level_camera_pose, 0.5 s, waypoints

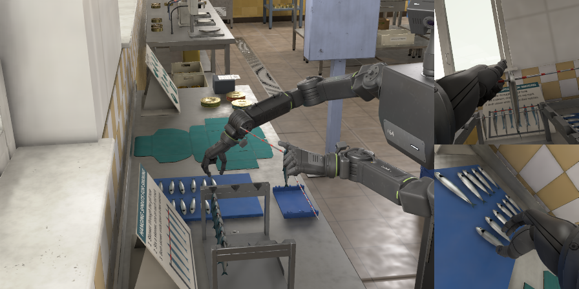R -22 829 1722, 1 100 1, -99 1 -14, 29, tips 12 19 104, 20 60 106, 6 60 105, -9 33 56, -18 33 50. L 152 603 1282, -74 53 41, 66 67 33, 0, tips 45 -84 65, 19 -39 47, 4 -37 45, -10 -35 39, -24 -37 42. Base. Camera 890, -1 39 92, 100 2 0
R494707680501600501401501486029t500500500i500500500m500500500r500500500l500500500 L538651570426553541566567533000t500500500i500500500m500500500r500500500l500500500 B500500500

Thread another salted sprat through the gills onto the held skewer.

R494712681500600500401500486021t501506499i499496500m499497499r500500499 Li500498499m500499500r500499499
